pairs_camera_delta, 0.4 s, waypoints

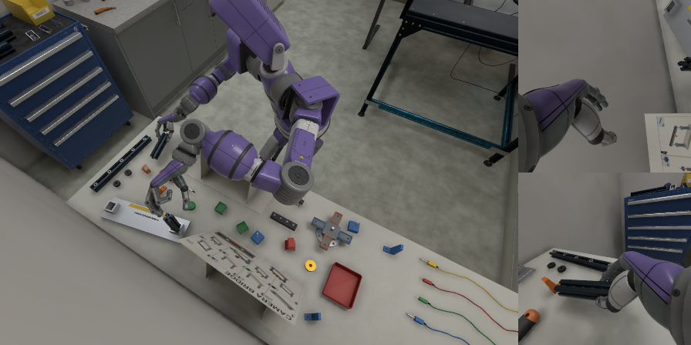R -472 -169 1272, -22 93 31, -95 -27 16, 24, tips 15 28 124, 23 67 125, 7 68 125, -10 43 56. L -242 101 715, 15 97 17, 97 -18 16, 54, tips 14 -13 124, 24 -81 125, 6 -81 125, -10 -40 66. Base. Camera 1063, 1 -52 -85

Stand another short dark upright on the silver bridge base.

R: position x=-36 y=-54 z=-30 rotation rx=+21.6 ry=-4.1 rz=-14.4 grip=-15 thumb thumb_x=+3 thumb_y=+24 thumb_z=-8 index index_x=-1 index_y=-13 index_z=-4 middle middle_x=-1 middle_y=-11 middle_z=-4 ring ring_x=+0 ring_y=+0 ring_z=+0 | L: position x=+0 y=+0 z=+0 grip=-1 thumb thumb_x=+0 thumb_y=+0 thumb_z=+0 index index_x=+0 index_y=+0 index_z=+0 middle middle_x=+0 middle_y=+0 middle_z=+0 ring ring_x=+0 ring_y=+0 ring_z=-1 | base forward=+0 left=+0 turn_left=+0.0
